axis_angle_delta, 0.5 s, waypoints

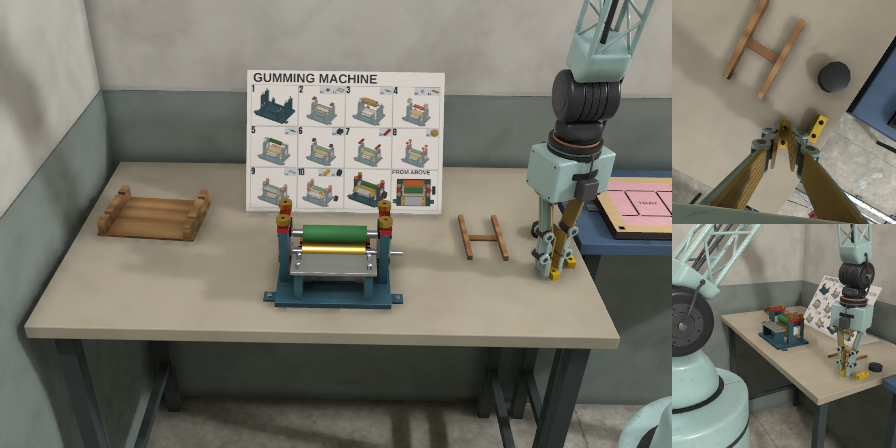R 79 -569 845, 0 0 -100, -92 -38 0, 15. Base. Camera 468 509 1627, 1 -84 -55, -100 -2 1

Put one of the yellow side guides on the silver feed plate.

position: 11.3 2.9 11.9; rotation: -0.02 -0.02 -1.00 7.6; gripper: 0.8
base: 0.0 0.0 0.0
